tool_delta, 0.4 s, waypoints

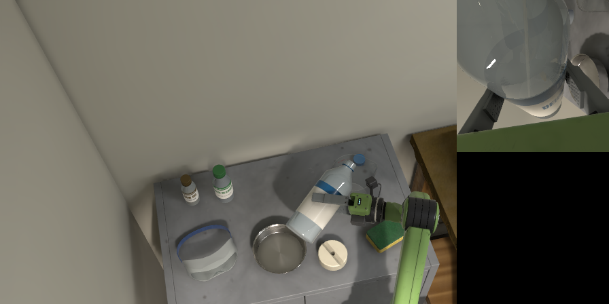R 58 1422 770, -96 11 27, 17 97 20, 79. Camera 1605, -10 83 55, 99 12 0

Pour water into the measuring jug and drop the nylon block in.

R502488499509500518494
